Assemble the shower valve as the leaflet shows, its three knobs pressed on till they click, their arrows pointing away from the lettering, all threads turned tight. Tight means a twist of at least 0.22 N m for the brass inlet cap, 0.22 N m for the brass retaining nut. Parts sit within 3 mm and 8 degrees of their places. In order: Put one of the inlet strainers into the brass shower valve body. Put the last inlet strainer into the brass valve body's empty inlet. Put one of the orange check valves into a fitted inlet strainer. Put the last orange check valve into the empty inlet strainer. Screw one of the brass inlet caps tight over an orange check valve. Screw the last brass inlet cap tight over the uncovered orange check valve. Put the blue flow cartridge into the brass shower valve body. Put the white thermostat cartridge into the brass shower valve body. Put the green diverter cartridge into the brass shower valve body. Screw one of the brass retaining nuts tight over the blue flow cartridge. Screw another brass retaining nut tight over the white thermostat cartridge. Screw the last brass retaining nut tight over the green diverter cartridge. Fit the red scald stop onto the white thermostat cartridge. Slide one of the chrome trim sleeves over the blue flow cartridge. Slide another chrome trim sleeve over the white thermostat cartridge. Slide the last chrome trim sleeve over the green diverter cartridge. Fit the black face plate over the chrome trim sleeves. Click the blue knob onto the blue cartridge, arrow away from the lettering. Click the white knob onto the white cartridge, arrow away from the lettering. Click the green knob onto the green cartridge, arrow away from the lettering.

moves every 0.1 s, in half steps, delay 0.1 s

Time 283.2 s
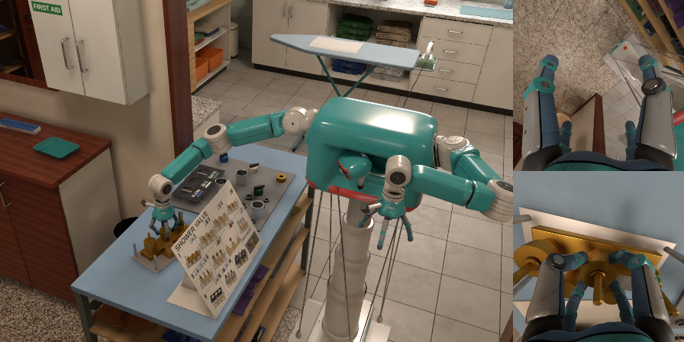C533 R420815623501600499593500537042t500472624i527500624m500527624r471500624e469738672 L603736537501600500408501539126t500573623i573500623m500427623r427500623e673697528

R502498501500512500500t500514494i481500491m500482492r520500492
R502498501500528500500t500515494i480500491m500481492r521500492
R502496501500562500500r519500492
R502496501500594500500t500516493i479500490m500480491r522500491
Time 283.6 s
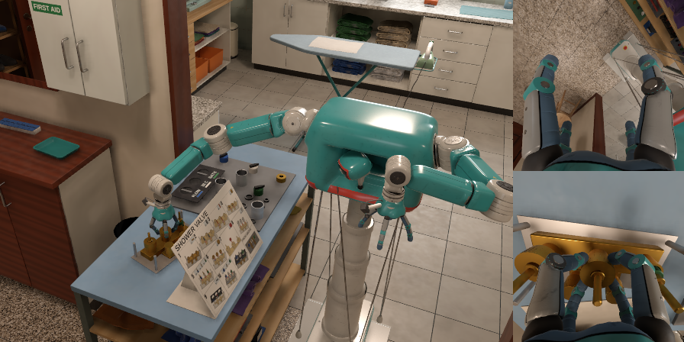C533 R420815623501600499599500513039t500473623i526500623m500526623r473500623e469738672 L603736537501600500408501539126t500573623i573500623m500427623r427500623e673697528

R501496502500608500500t500517492i476500488m500477489r524500489
R501496502499610498500t500519492i474500487m500475488r526500488e500500500
R499496502501612498500
R499496502500612500500
